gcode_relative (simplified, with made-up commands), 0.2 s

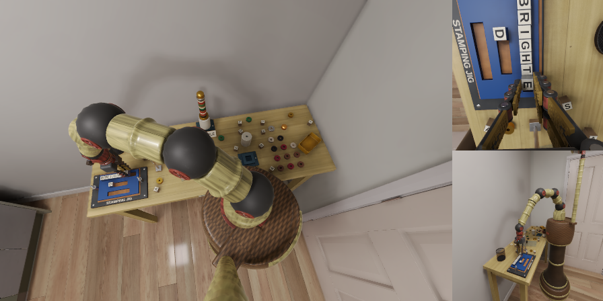R 657 207 81, -1 -1 -100, 75 -66 0, 21. Camera 19 147 1067, 26 -34 -90, -79 -62 1

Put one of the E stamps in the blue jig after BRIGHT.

G91 G1 X-0.1 Y-0.1 Z-9.2 A0.0 B0.0 C0.0 S13.5
